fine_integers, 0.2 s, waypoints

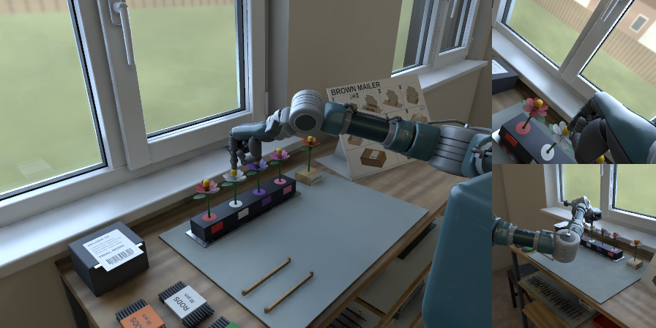R 665 58 964, 23 25 -94, 81 49 33, 0, tips 21 44 80, 17 48 125, 6 43 74, -10 40 67, -22 39 60. Base. Camera -43 375 1329, 82 -40 -42, -45 -89 -3
66548,5837,96425,14578,26375,5220,0,2123,4387,8028,1714,4795,12458,601,4328,7431,-1007,4040,6660,-2240,3869,5962,0,0,0

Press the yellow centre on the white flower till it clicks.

66603,5685,97347,14598,26395,5151,0,2120,4379,7996,1660,4759,12447,617,4343,7485,-1010,4006,6671,-2232,3851,5982,1,0,0
